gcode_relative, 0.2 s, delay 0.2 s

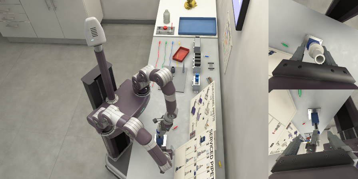R 418 -56 226, -48 58 -66, -77 -64 -1, 94. L 307 68 163, -26 -23 -94, -66 75 0, 55. Base. Camera 866 -647 1707, -47 44 -76, 76 64 -10

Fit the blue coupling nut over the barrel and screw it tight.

T2 G91 G1 X-3.2 Y0.9 Z-0.4 A0.0 B0.1 C24.0 S54.7
